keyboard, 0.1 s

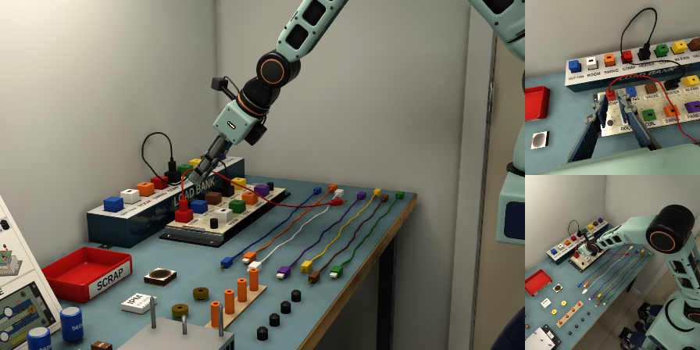R -127 349 1293, -55 77 30, 37 -10 92, 23. Base. Camera 479, 0 27 96, 100 1 0

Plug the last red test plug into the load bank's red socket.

> d14 r11 w9 i1 q2 l6
